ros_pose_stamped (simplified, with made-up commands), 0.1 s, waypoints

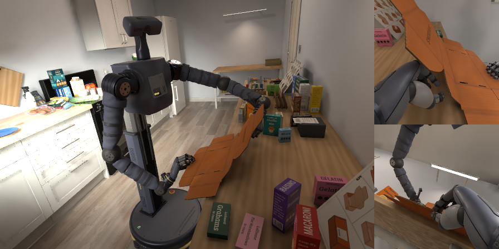R 320 -52 809, 73 69 5, -13 6 99, 0, tips 15 45 122, 18 57 125, 4 60 124, -12 58 123, -27 58 109. L 544 105 915, -50 -35 -80, -46 88 -10, 5, tips 15 -33 124, 16 -61 125, 6 -43 74, -10 -40 66, -21 -39 59. Base. Camera 842 -834 1401, -52 77 -38, 85 52 -10
right_pose: {position: {x: 0.3200, y: -0.0516, z: 0.8089}, orientation: {x: 0.230, y: 0.650, z: 0.645, w: 0.330}}
right_gripper: {position: 0.0000}
right_thumb: {thumb_x: 0.0152, thumb_y: 0.0446, thumb_z: 0.1220}
right_index: {index_x: 0.0180, index_y: 0.0572, index_z: 0.1252}
right_middle: {middle_x: 0.0042, middle_y: 0.0598, middle_z: 0.1244}
right_ring: {ring_x: -0.0124, ring_y: 0.0584, ring_z: 0.1227}
right_little: {little_x: -0.0271, little_y: 0.0580, little_z: 0.1095}
left_pose: {position: {x: 0.5439, y: 0.1048, z: 0.9149}, orientation: {x: 0.208, y: -0.924, z: 0.120, w: 0.296}}
left_gripper: {position: 0.0047}
left_thumb: {thumb_x: 0.0153, thumb_y: -0.0325, thumb_z: 0.1239}
left_index: {index_x: 0.0156, index_y: -0.0612, index_z: 0.1249}
left_middle: {middle_x: 0.0065, middle_y: -0.0434, middle_z: 0.0735}
left_ring: {ring_x: -0.0098, ring_y: -0.0400, ring_z: 0.0658}
left_little: {little_x: -0.0213, little_y: -0.0391, little_z: 0.0594}
base: {forward: 0.0000, left: 0.0000, turn_left: 0.000}

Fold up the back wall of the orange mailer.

right_pose: {position: {x: 0.3215, y: -0.0513, z: 0.8098}, orientation: {x: 0.233, y: 0.650, z: 0.644, w: 0.329}}
right_thumb: {thumb_x: 0.0212, thumb_y: 0.0706, thumb_z: 0.1080}
right_index: {index_x: 0.0200, index_y: 0.0382, index_z: 0.1172}
right_middle: {middle_x: 0.0043, middle_y: 0.0582, middle_z: 0.1235}
right_ring: {ring_x: -0.0117, ring_y: 0.0542, ring_z: 0.1214}
left_pose: {position: {x: 0.5482, y: 0.0623, z: 0.9146}, orientation: {x: 0.158, y: -0.921, z: 0.165, w: 0.315}}
left_thumb: {thumb_x: 0.0153, thumb_y: -0.0319, thumb_z: 0.1242}
left_index: {index_x: 0.0159, index_y: -0.0621, index_z: 0.1259}
left_middle: {middle_x: 0.0064, middle_y: -0.0442, middle_z: 0.0741}
left_ring: {ring_x: -0.0099, ring_y: -0.0401, ring_z: 0.0655}
left_little: {little_x: -0.0209, little_y: -0.0393, little_z: 0.0592}
base: {forward: 0.0000, left: 0.0000, turn_left: 0.001}
